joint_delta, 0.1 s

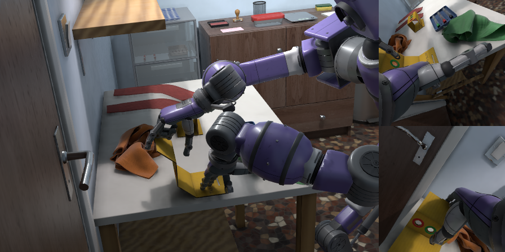R joints 108 37 -63 109 24 -96 71, 642 -157 899, 32 -10 -94, 90 -30 33, 58, tips 15 -3 124, 15 96 125, 6 43 74, -10 40 66. L joints 108 16 -63 75 81 -91 -46, 563 5 793, 6 28 -96, 16 95 28, 67, tips 123 -19 41, 21 -42 64, 3 -161 92, -19 -148 94. Torso joints 262. Base. Camera 984 797 1432, -35 -83 -43, -90 43 -8

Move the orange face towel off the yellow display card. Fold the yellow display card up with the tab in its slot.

R500499500496500503498499t500500500i500500500m500500500r500500500 L506487480486482488512485i500500500m501513515r504504504 B500500500
